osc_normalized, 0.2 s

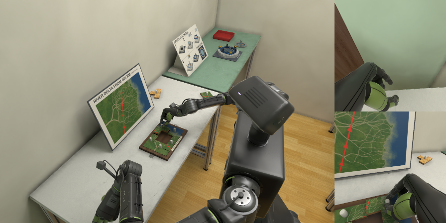R 488 -305 57, 36 38 -85, 74 -67 1, 3, tips 15 33 125, 16 56 126, 7 45 64, -10 41 57, -22 41 52. L 512 308 122, 50 6 -87, 13 -99 1, 16, tips 15 -25 125, 15 -68 126, 6 -43 75, -10 -40 66, -21 -39 59. Base. Camera 120 633 983, 26 -73 -64, -94 -34 0

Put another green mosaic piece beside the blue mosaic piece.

[-0.010, 0.004, -0.015, -0.012, -0.003, -0.014, 1.00, 0.000, 0.000, 0.000, 0.000, 0.000, 0.000, 0.000, 0.000, 0.000, 0.000, 0.000, 0.000, 0.000, 0.000, 0.000, 0.000, 0.000, 0.000, 0.000, 0.000, 0.000, 0.68, 0.000, 0.000, 0.000, 0.000, 0.000, 0.000, 0.000, 0.000, 0.000, 0.000, 0.000, 0.000, 0.000, 0.000, 0.000, 0.000, 0.000, 0.000]
